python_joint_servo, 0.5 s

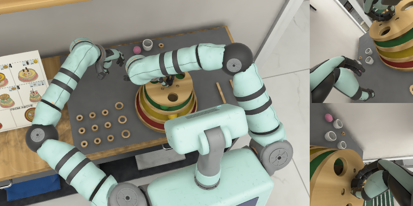R joints 150 25 -118 89 160 -123 149, 483 -59 199, -33 -33 -88, 70 -72 0, 20, tips 13 22 104, 21 54 105, 6 55 105. L joints 100 59 -63 84 129 -78 2, 611 107 184, 0 0 -100, -39 92 0, 44, tips 12 -11 105, 20 -68 106, 5 -67 105. Torso joints 135. Base. Camera -42 256 1226, 40 -20 -89, -36 -93 5
right.servo_j([2.616, 0.443, -2.065, 1.546, 2.788, -2.142, 2.597])
right.gripper.move(0.020)
right.move_thumb(0.013, 0.022, 0.104)
right.move_index(0.021, 0.054, 0.105)
right.move_middle(0.006, 0.055, 0.105)
left.servo_j([1.742, 1.026, -1.097, 1.470, 2.247, -1.356, 0.035])
left.gripper.move(0.044)
left.move_thumb(0.012, -0.011, 0.105)
left.move_index(0.020, -0.068, 0.106)
left.move_middle(0.005, -0.067, 0.105)
torso.move(0.135)
base.move(0.000, 0.000, 0.000)

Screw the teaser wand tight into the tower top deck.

right.servo_j([2.545, 0.579, -1.872, 1.784, 2.441, -2.085, 2.418])
right.gripper.move(0.033)
right.move_thumb(0.013, 0.015, 0.104)
right.move_index(0.021, 0.064, 0.106)
right.move_middle(0.006, 0.064, 0.105)
left.servo_j([1.738, 1.023, -1.098, 1.469, 2.244, -1.353, 0.033])
torso.move(0.136)
